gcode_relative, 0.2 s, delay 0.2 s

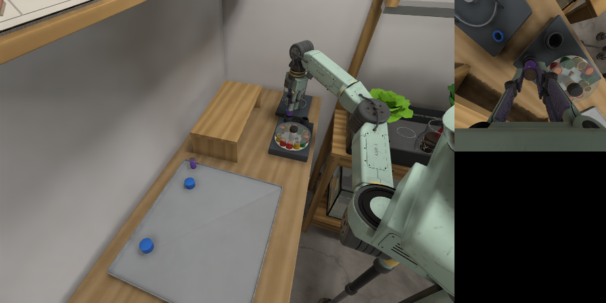R 700 -440 139, 0 0 -100, -92 40 0, 24. Base. Camera 295 427 762, 49 -51 -71, -74 -67 -3

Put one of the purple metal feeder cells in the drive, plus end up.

G91 G1 X0.4 Y0.9 Z-3.0 A0.0 B0.0 C0.0 S18.0
